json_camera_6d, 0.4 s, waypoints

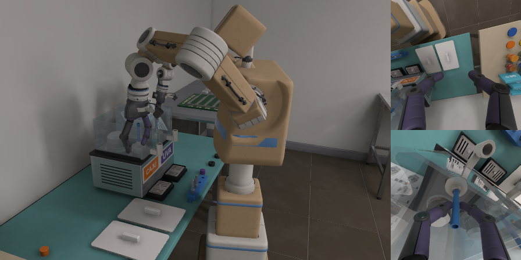R -205 -63 1641, -24 92 32, 18 37 -91, 10, tips 0 -14 146, 0 13 146. L -176 44 943, -11 91 41, -50 30 -81, 48, tips 0 33 146, 0 -32 146. Base. Camera 868, 3 -93 -37
{"right": {"position": [-0.205, -0.063, 1.641], "rotation": [0.955, 0.162, 0.249, 0.176, 0.366, -0.914], "gripper": 0.010, "thumb": [0.000, -0.014, 0.146], "index": [0.000, 0.013, 0.146]}, "left": {"position": [-0.176, 0.044, 0.943], "rotation": [0.858, 0.290, -0.424, -0.502, 0.304, -0.809], "gripper": 0.048, "thumb": [0.000, 0.033, 0.146], "index": [0.000, -0.032, 0.146]}, "base": [0.000, 0.000, 0.000]}

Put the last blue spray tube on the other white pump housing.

{"right": {"position": [-0.206, -0.056, 1.644], "rotation": [0.954, 0.163, 0.250, 0.176, 0.367, -0.913], "gripper": 0.000, "thumb": [0.000, -0.011, 0.145], "index": [0.000, 0.008, 0.144]}, "left": {"position": [-0.177, 0.044, 0.943], "rotation": [0.855, 0.289, -0.430, -0.507, 0.301, -0.807], "gripper": 0.049, "thumb": [0.000, 0.033, 0.145], "index": [0.000, -0.032, 0.146]}, "base": [0.000, 0.000, 0.000]}
